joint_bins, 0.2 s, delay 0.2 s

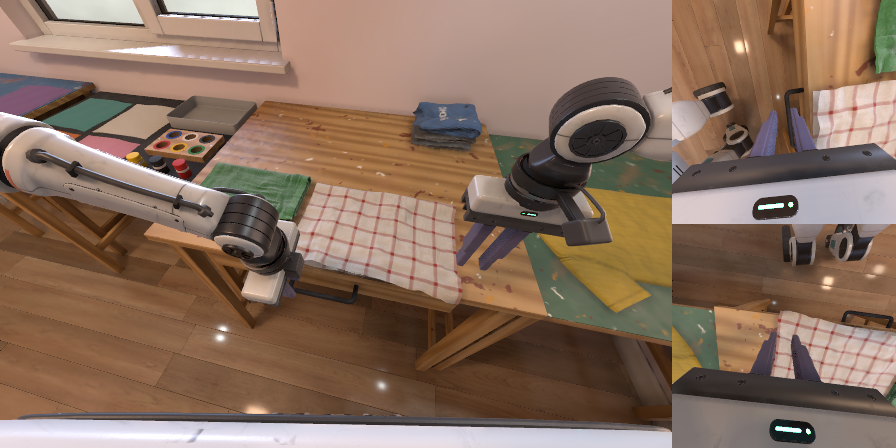R joints 117 57 -117 124 99 -79 75, 377 -241 929, 2 -1 -100, 22 98 0, 28. L joints 101 30 -119 125 72 -65 -2, 371 99 826, 18 -4 -98, 97 -18 18, 25. Torso joints 340. Base. Camera 146 1 1304, 63 1 -77, 1 -100 0

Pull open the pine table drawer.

126 126 130 124 127 128 108 55 122 124 125 124 118 130 132 50 128 128 128 128
